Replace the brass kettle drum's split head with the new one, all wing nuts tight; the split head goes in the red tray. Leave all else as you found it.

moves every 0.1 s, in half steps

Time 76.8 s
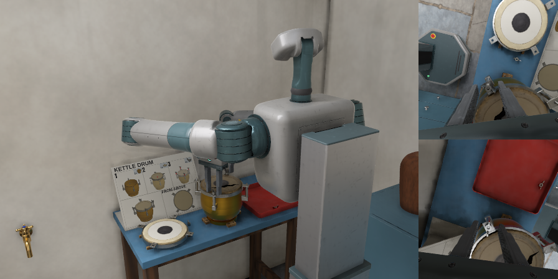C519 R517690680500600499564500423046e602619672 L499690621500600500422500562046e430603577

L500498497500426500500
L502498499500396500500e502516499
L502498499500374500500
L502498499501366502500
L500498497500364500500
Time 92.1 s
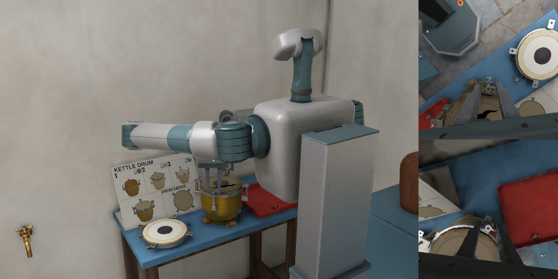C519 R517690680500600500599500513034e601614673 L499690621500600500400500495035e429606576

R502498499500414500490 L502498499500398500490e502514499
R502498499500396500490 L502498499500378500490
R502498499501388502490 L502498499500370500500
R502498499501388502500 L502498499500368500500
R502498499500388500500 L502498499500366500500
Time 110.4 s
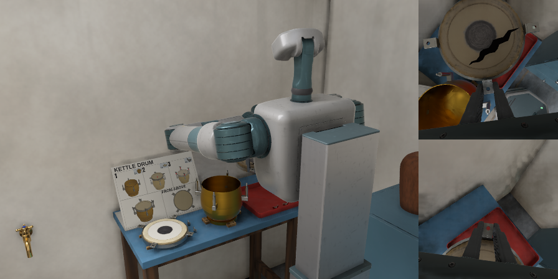C519 R564682716511591540596501471022e640608673 L546682657507597521596500471022e468619605

R568578551e531532488 L566578552
R547602534503502498500e510542490 L544602537
R529616521 L527616522
R519622511 L517624512
R513614507502502499500 L513614507
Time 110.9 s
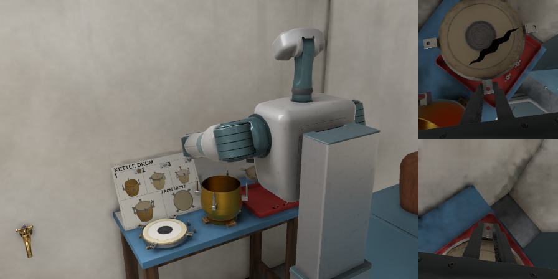C519 R576704726512591540596500471022e644617671 L558704667508597522596499471022e482631607

R512592503 L509594505503500500500
R508562501 L507564502
R504532499
L499510498
hold
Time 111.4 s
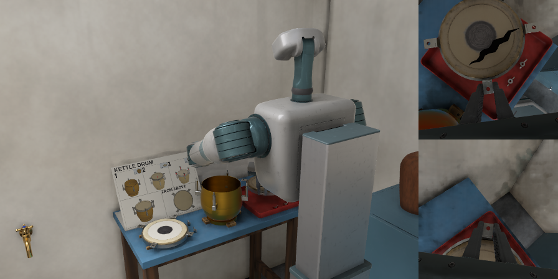C519 R578718727512591540595501470022e643624669 L560718669507597522595499470022e486638605

hold
hold
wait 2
R496494495 L498496497
L498496497503498500500
hold
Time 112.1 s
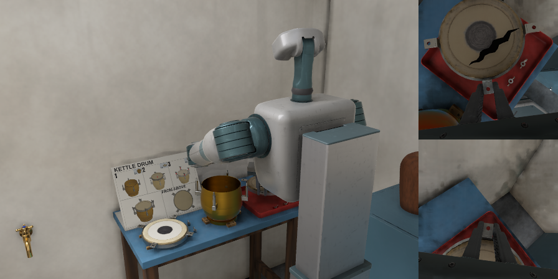C519 R578718727512591540595501470022e642624669 L559718669508597523596499470022e486638605

hold
hold
R499520496 L499518498
R499542496 L499542498
R499562496e473532495 L499562498
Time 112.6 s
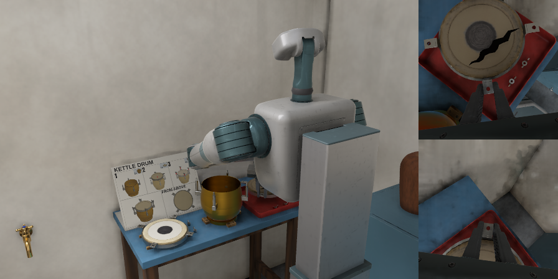C519 R578722727512591540595500470022e641626669 L559722668508597523595499470022e486640604

R498566497e472532494 L499564498
R499558496 L500556497
R499544496 L500544497
R499524496 L500524497
hold
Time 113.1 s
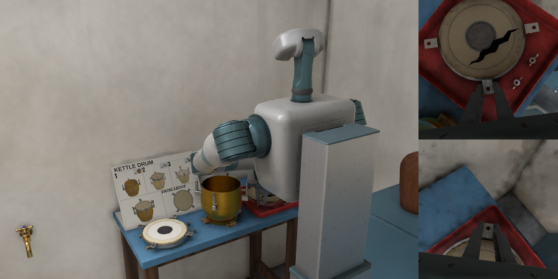C519 R577733727512591540595500470022e638632668 L559733668508597523596500471022e489646602

hold
hold
R500498497500500500514 L499498498500500500514
hold
hold
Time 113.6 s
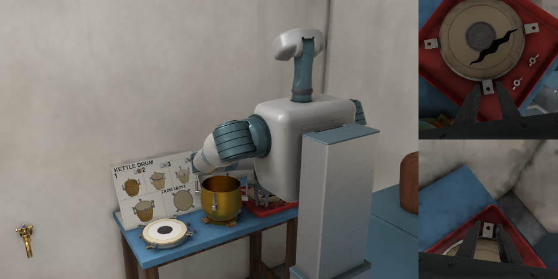C519 R577733727512591540596501470036e638632668 L559733669508597523596499470036e490646602

R500496497
R500486497 L500488497
R500466497 L500468497
R499434496 L496436495
R497404492 L491404495
R492382486e520442515 L484384492
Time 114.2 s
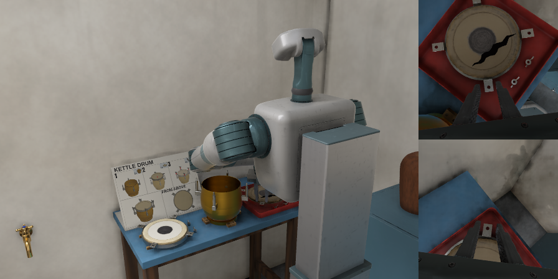C519 R577724727512591540595501470036e641627669 L559724668508597523596500471036e487642603

R488372481 L476374489
R484368477 L470372485
R485370474 L466370483
R480372468499496498500 L460374481500496500500
R475380459499492498500e501442512 L446382476501492502500
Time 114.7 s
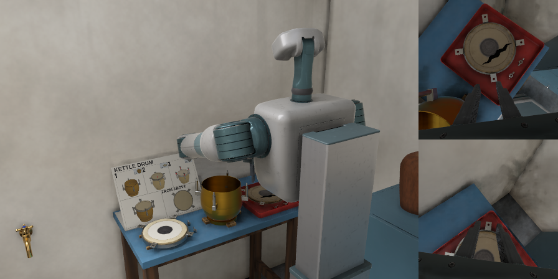C519 R574697722511591540596501471036e646615671 L553697666508597524596500471036e475628605

R465394446497486500500e497452510 L427398468501484502500
R454414432496478498500e492460509 L405416463502476503500
R446438421494472499500e485478507 L390440457502470503500
R441462414494466499500e482486506 L379462453504466505500
R438478411494464499500e477496506 L375478451505462503500
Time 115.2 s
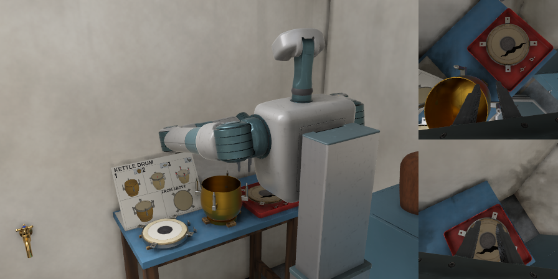C519 R565680709505592540599500487036e645606673 L533680659501596527599502488036e458619599

R437488410497460500500e469498506 L374488449505460503500
R436492408497460500500e472500507 L374492449507460502500
R437494407498460501500e467502506 L372492450507460502500
R437492407498460501500 L371492449510462503500
R437492407500462500500 L372492450510462503500e421496415
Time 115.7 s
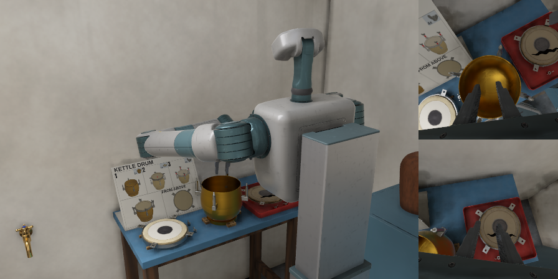C519 R551678689493592538599500517036e639606674 L506678649491595531598503517036e439619584

R436492408501462502500 L374494449511462501500e425494411
R437494410503462500500 L375492451511462501500
R444494419503464500500 L387492454510466500500
R455496433503470500500 L409494462508472501500
R470496455501480502500 L439496474506480501500
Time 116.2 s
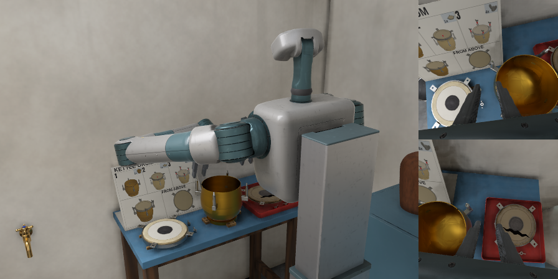C519 R538677672483591537591499543036e629608675 L480677639483592536591501542036e424618564

R486498475
L491498495
hold
hold
hold
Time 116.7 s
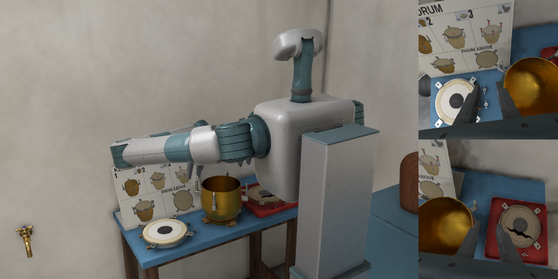C519 R536677669481591536589500547036e628608675 L476677638481591536588500547036e423618561

hold
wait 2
R486498483499494498500e478494502 L489500496500494500500
R470500465498488494500e454494503 L474500490499488498500
R445502436495478491500e423498502 L450502481498478497500
R427504417494470489500e399498498 L429502474498470497500
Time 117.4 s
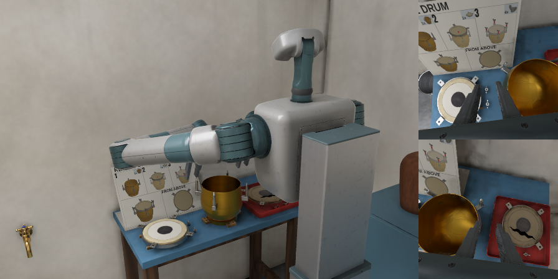C519 R532677664481592534586498552036e621607676 L473677637479592534586500552036e422618559

R414504403493466488500 L417504471498464497500
R410502398491464489500 L415504470499462498500
R410504398491462489500 L415504470499462498500
R411504397493462491500 L414504468499462498500
R411504397492462493500e387502472 L415502470499462498500e485492461
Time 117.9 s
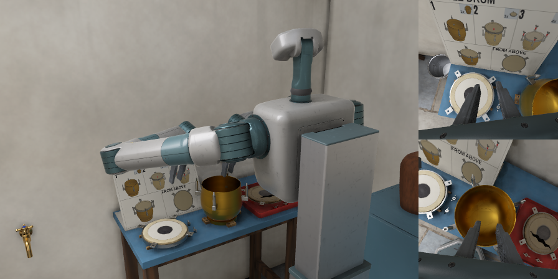C519 R513679643482596523568495573036e596608673 L454679631473593526568499573036e417618549

R411504397492462493500 L415502470498462501500e486490465
R413504398491460495500 L417502471500462503500
R413508398491462495500 L417506471500462503500
R415520401492464496500 L418518473500462503500
R418534405492466496500 L422534472501466504500
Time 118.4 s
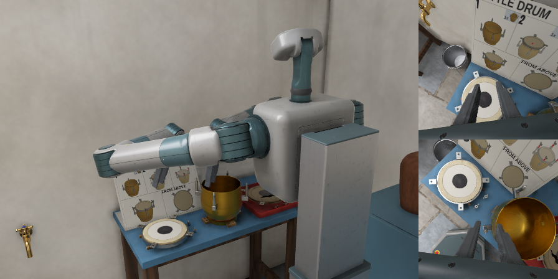C519 R493681622482598512545497589036e572609664 L435681625467593517545500589036e414617541

R426558416493470498500 L430558476502472503500
R436578425494476499500 L440580478502478503500
R450598440 L452600484501486502500e506538482
R461612454498492501500 L465614487500492503500e511544491
R471620467 L474620490e514548492
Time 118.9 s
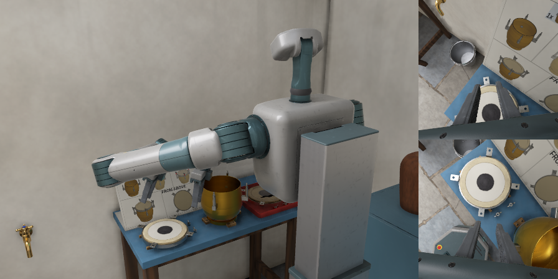C519 R479698606483598506530500595036e558620653 L422699621463592511530500595036e415624536

R477618474 L481620492e516552495
R483600478 L485602494e516544498
R489576483 L489576496
R495544491 L495542497
hold
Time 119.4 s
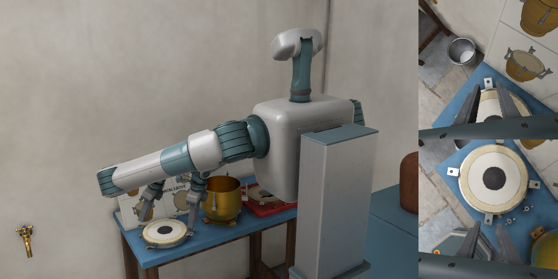C519 R474718602483598506530500596036e555633645 L418719619463592511530501595036e417632535

L502502499
hold
hold
hold
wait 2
R506498501 L504496502
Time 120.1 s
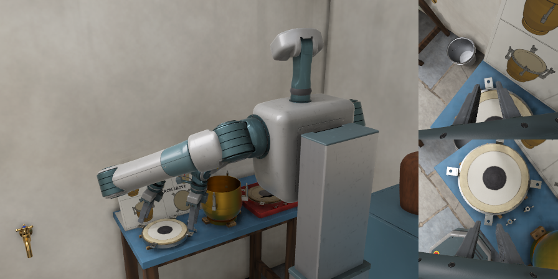C519 R475719602482598506530500596036e555633645 L418720619462592511530500595036e418633535

hold
hold
hold
hold
R500512500 L497510500
R496528501 L491524502502498499500
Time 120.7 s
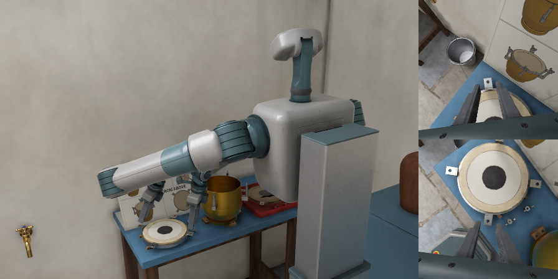C519 R475720602482598506530500596036e555633645 L418721620463592511530500595036e418633535

R493544501 L485540504
R490550503 L481548505
R491548502 L482546504
R493542501 L485538504
R497526500 L493524501
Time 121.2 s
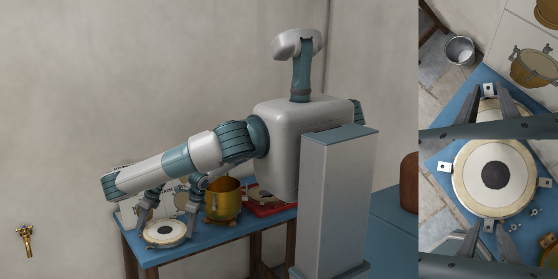C519 R472730603482598506530500596036e555639641 L414730621463592511529500596036e420637536

L498510501
hold
hold
hold
R503498500500500503464 L502496499501500502464
hold
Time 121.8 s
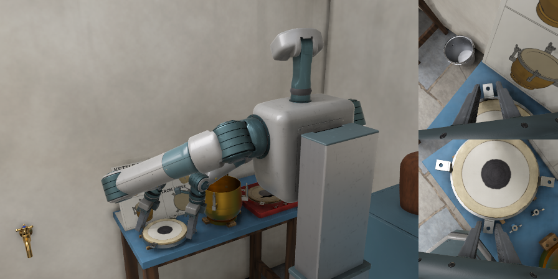C519 R472732603482598506530500596021e555640640 L414731621463592512529500596036e420638536

hold
R502498499500500500500
R502486499 L502486499
R502464499 L502464499
R503428500e493458521 L504428502
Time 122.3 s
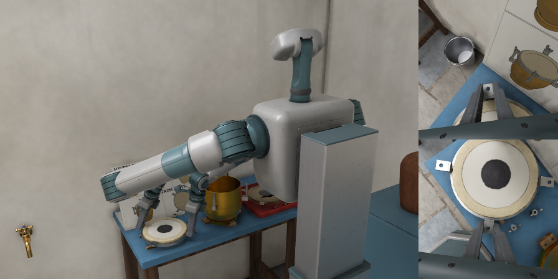C519 R472729603482598506529500596022e555639641 L413728621463592512529499596022e420637536

R507394502e495436532 L507394502e478450497
R511370504e498424540 L512370503500500500500
R515358506e501420540 L515360506
R519356508e505418539 L519358508
R521358511e510418538 L521358511
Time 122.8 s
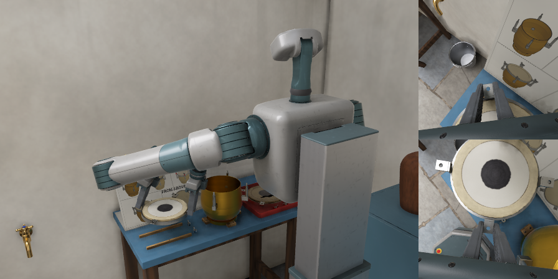C519 R475701604482598506530499595022e554624649 L416701622463592512529499596022e415625535

R533366520e523422543 L535366518
R555380531e542430551 L553380529
R580406547e572446563 L580408547
R602440559e597466569 L602442559
R617470568e614482568 L617470568
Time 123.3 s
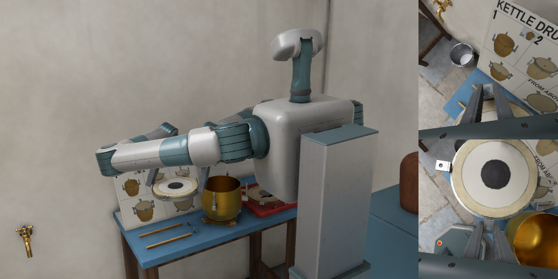C519 R489681613482598506529499596022e565610660 L430681631463592511529500596022e416617546

R622490572e622490562 L622488572
R622498572 L624496571
R623500569 L624500571
R623500569 L625498569e569502611
R624500571 L624498571e574488610
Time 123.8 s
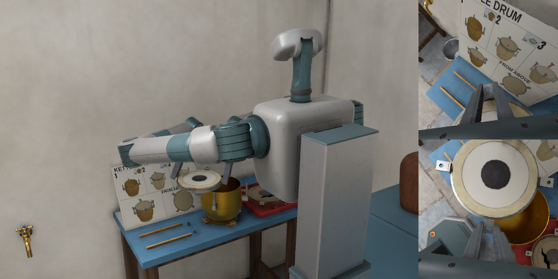C519 R515680628481598506529500596022e593608672 L456681646463592511529500596022e428620569

R624502571 L624500571e578486606
R622506572 L624504571e583480603
R604520558 L604518558e573482583
R568538538 L568534538
R535542518 L535538518
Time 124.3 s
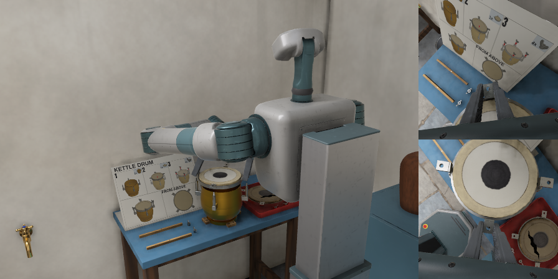C519 R537685641481598506529500596022e623608675 L478685659462592511529501596022e444616589

L510526503
hold
R500502497
hold
L503496498
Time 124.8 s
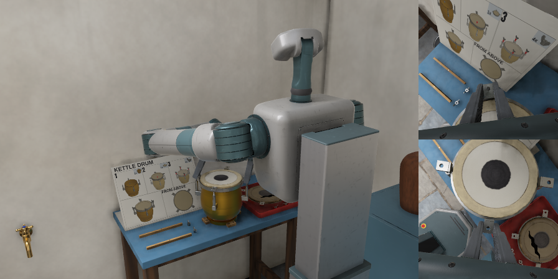C519 R537687642481598506529500596022e625610675 L478687659462592512529500596022e445618590

hold
R500502497 L500502497
R499506496 L500506497
R499510496 L500510497
R499512496 L500510497
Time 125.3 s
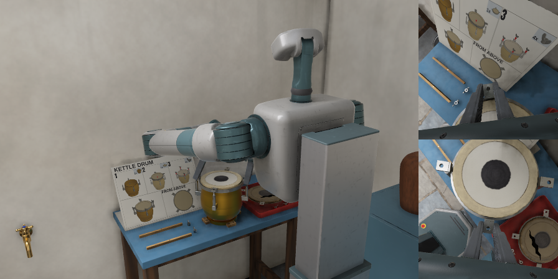C519 R537689642481598506529500596022e625611675 L478689659463592512529500596022e446619590

R500512497 L502510496
R500514497 L502510496
R500512497 L500510497
R500512497 L502510499
R500512497 L502510499
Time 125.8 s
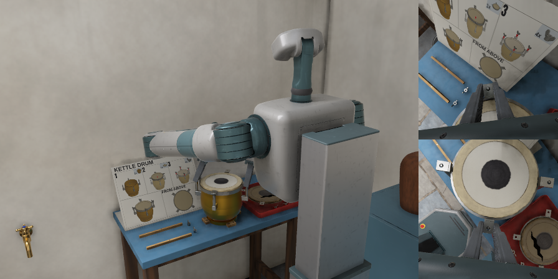C519 R537692641481598506529500596022e625613674 L478692659463592512529500596022e446621589

R500514497 L500510497
R500514497 L502512496
R500512497 L502510496
R500508497 L502506496
hold
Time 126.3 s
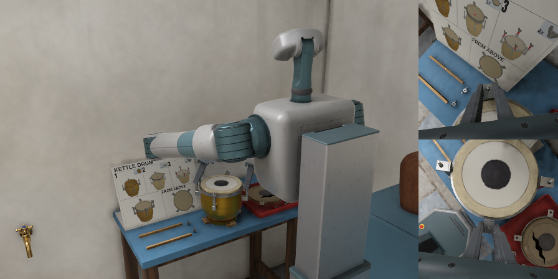C519 R537695641481598506529500596022e625615674 L478694659462592512529500596022e446622589

hold
R500502497499500498524 L500502497500500500524
Re496496501
hold
hold
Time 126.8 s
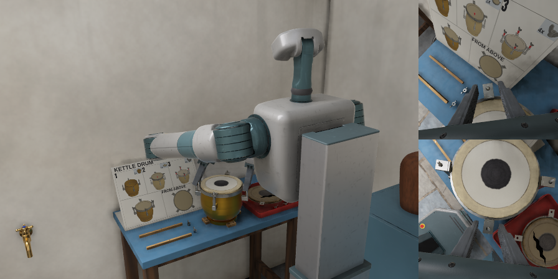C519 R537695641482598505529501596046e625615674 L478695659462592512529500596046e447623589

R500494497 L500494497
R500476497502498499500 L500480497
R503454500502490499500 L500462497500498497500
R516436508506460495500 L498440491502490493500
R538432519511428491500e525416509 L494428479505480486500
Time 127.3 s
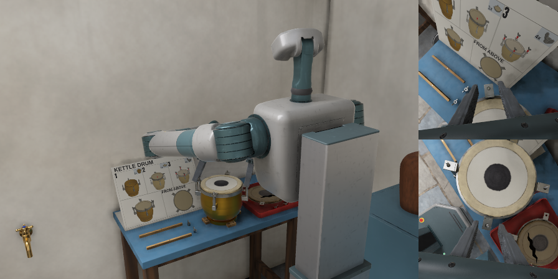C519 R538688642482598505517498599046e625610675 L478688659464593511526498597046e445620589

R564450536516402488500e553408506 L483442455505472481500
R587474549515392486500e580424498 L469470431506468478500
R600494556513392485500e597450490 L461500414503466478500
R602502559512392486500e597460485 L459518412503464478500
R597512556510392487500 L466538420501464476500
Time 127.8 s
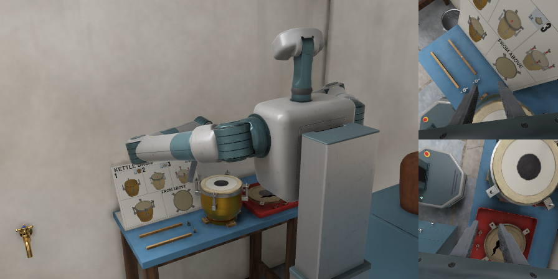C519 R557684653488599504442490581046e642595674 L472685644477597507501493600046e433621576

R590526554509388488500 L474560434500462474500
R579544545507384487500 L482580451499460476500e479550438
R564572536507380487500 L491596466497460477500e493554452
R548598526506378488500 L496606478498462478500
R536618517503378488500e477540506 L499612486497466480500
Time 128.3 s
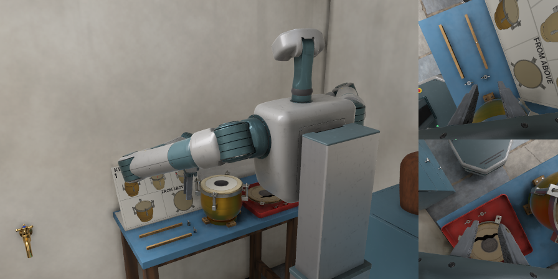C519 R572698662495600501400495506046e653596671 L469704636493600502472496596046e428632562

R526624510501386489500e459544509 L499610488498470484500
R518628506501408492500e452548510 L500608490499478488500
R512620503501436494500 L501598492499486493500
R507600499502466499500 L503578495
R503570500 L502552499
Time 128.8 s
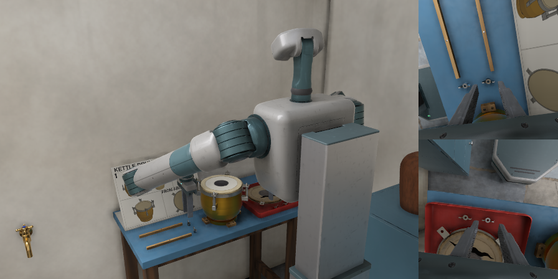C519 R575723664500600500411500453046e645606673 L469725634501600500459501591046e432643558

R502538499 L499526498
L500510497
hold
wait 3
R500498497
R499498496
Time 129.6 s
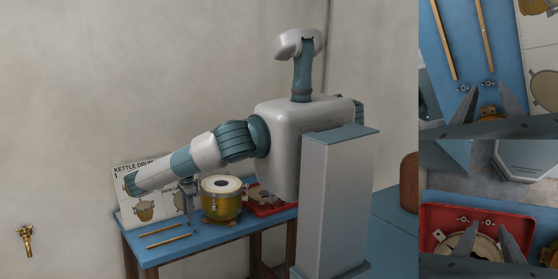C519 R575727664499600500412500453046e644610672 L469727634500600500459500591046e433645558

L498498497
R498498497
hold
hold
hold
R502516499500504500500 L503518498500506500500
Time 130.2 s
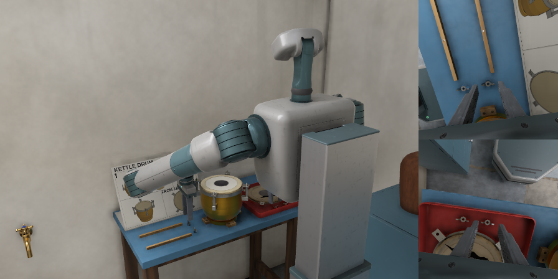C519 R575727664499600500412500453046e644610672 L468727634500600500459500591046e433645558

R502536499499506498500 L504536499501512502500
R502550499499506498500 L504552499
R502550499 L503550500501506502500
R502534499 L502534499
hold
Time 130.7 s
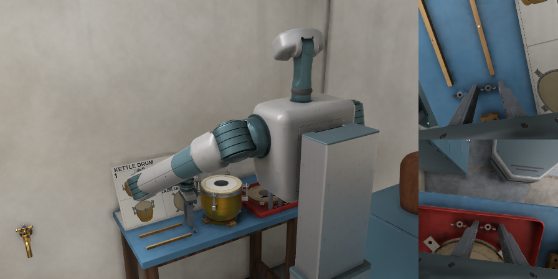C519 R575736664500600499410500456046e642616672 L469736634500600500464500593046e436649558

R502502499
hold
hold
hold
R499498498502500499460 L500500500500500500460
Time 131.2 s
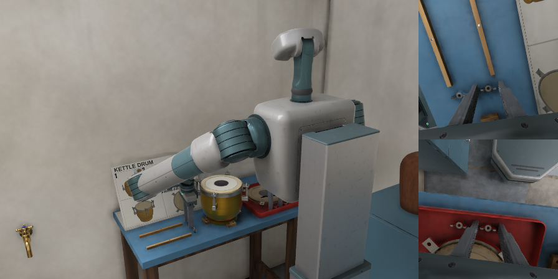C519 R575736664500600500410500456046e642616672 L469737634500600500464500593046e436649558

R500498497502500499460 L502500499500500500460
R500498497500500500460 L502498499500500500465
L500498497
R500486500 L500490497
R499466498 L500472497
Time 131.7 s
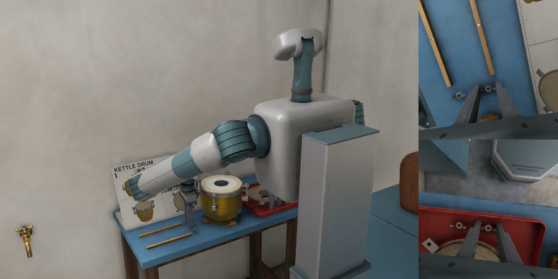C519 R575736664500600500410500456034e642616672 L469737634500600500464500593035e436649558

R499436498503498500500 L499446498
R499404496502496499500e513442507 L499418498
R495382494502490499500e515424509 L502398499499502498500
R491370492500486500500e511418507 L503386500499504498500
R487368490499480498500 L501384502499508498500
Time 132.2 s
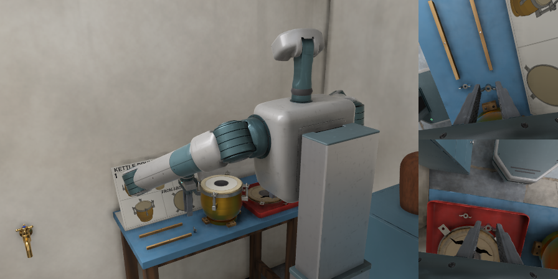C519 R574716663500600501412500452034e646603673 L469720634500600500465500594035e431642558

R486366488499478498500 L504382505499514498500
R486366488499476498500 L505382506499520498500e483438524
R485366487499476498500 L505382506498524501500e485434527
R476372483499474498500 L503382508498524501500
R462378474500472500500 L506382508500524500500
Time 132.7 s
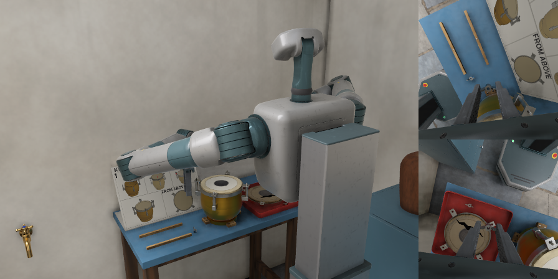C519 R571688661500600501422501437034e648586673 L470695636500600500479500598035e427629562

R439402461500472500500e442440507 L509386518499526498500
R415432447500472500500e406452513 L516396536500530500500
R397462436499472498500 L524418560500530500500
R389482432499474498500 L533446584500530500500
R389496432498476501500 L537474593500526500500
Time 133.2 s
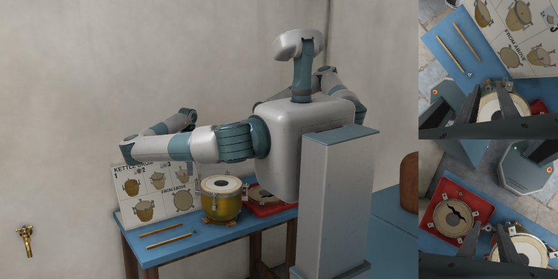C519 R553674651501600501437501422034e628577675 L473675646501600500500500600035e430618573

R397502436498478501500 L536496588501522502500
R420512446500482503500 L529512566501516502500
R450526465e432516497 L517526538
R478530482e463520498 L508528514503504500500
R492520493 L504520502503502500500
